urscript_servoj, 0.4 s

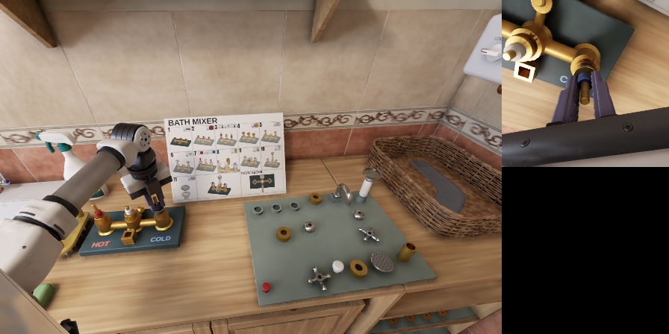R joints -106 95 85 89 85 95 126, 511 491 995, 0 0 -100, 94 -34 0, 17. Torso joints 667. Base. Head 28 37. Camera 247 41 1472, 70 37 -61, 47 -88 0
servoj([-1.8438, 1.6582, 1.4790, 1.5470, 1.4868, 1.6604, 2.2076])
rq_move(216)
set_torso([0.667])
set_base([0.000, 0.000, 0.0000])
set_head([0.4867, 0.6512])

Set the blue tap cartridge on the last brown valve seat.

servoj([-1.8453, 1.6441, 1.4928, 1.5524, 1.5000, 1.6463, 2.2058])
rq_move(255)
set_base([0.000, 0.000, -0.0001])
